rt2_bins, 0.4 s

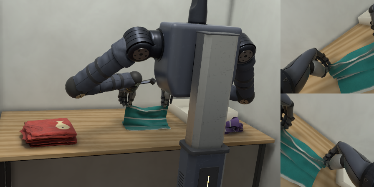R 482 -84 115, 18 6 -98, 98 6 18, 0, tips 14 37 125, 20 51 126, 4 51 126, -12 47 121, -27 49 109. L 488 111 115, 18 -5 -98, -98 0 -18, 0, tips 16 -43 122, 20 -57 124, 4 -56 124, -13 -53 121, -27 -55 109. Base. Camera -1134 630 610, 91 -32 -24, -32 -95 7

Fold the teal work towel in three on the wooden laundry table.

0 96 128 124 130 121 128 255 128 128 128 128 128 128 128 128 128 128 128 128 128 128 128 99 128 121 127 120 128 255 128 128 128 128 128 128 128 128 128 128 128 128 128 128 128 128 128 128
